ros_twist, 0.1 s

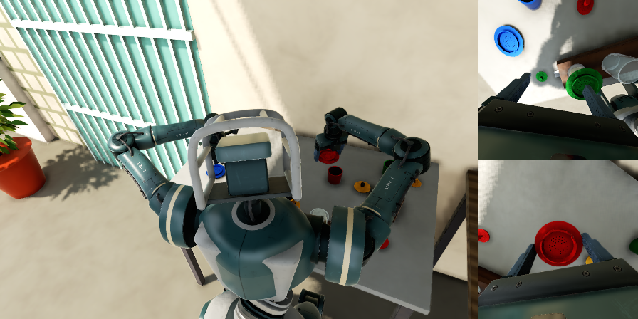R 567 -136 116, 15 9 -98, 54 -84 1, 88. L 362 236 171, -2 0 -100, -64 -77 1, 103. Base. Camera -374 -168 964, 68 30 -67, 30 -95 -13

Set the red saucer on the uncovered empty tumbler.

right_twist: {linear: {x: -0.174, y: 0.137, z: 0.058}, angular: {x: 0.04, y: 0.02, z: 0.27}}
right_gripper: {position: 0.080}
left_twist: {linear: {x: 0.113, y: 0.099, z: -0.018}, angular: {x: -0.01, y: -0.01, z: 0.11}}
left_gripper: {position: 0.103}
cmd_vel: {linear: {x: 0.000, y: 0.000}, angular: {z: 0.00}}
